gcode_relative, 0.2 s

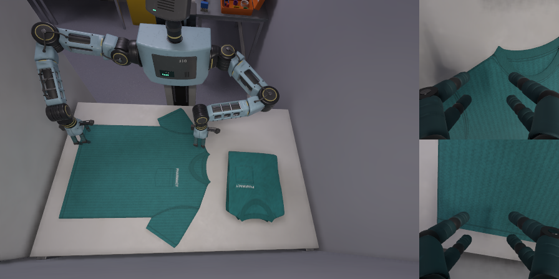R 365 -457 85, 0 1 -100, 97 22 0, 52, tips 19 -34 131, 19 34 131, -19 34 131, -19 -34 131. L 379 133 98, 9 7 -99, 97 -22 7, 51, tips 19 34 131, 19 -34 131, -19 -34 131, -19 34 131. Base. Camera 832 81 1056, -43 9 -90, 2 100 9

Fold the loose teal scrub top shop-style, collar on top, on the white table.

T1 G91 G1 X-2.2 Y-12.6 Z-12.4 A-0.2 B-0.3 C-4.8 S51.7
T2 G91 G1 X-6.9 Y-5.9 Z-17.0 A-1.6 B1.6 C4.4 S52.0
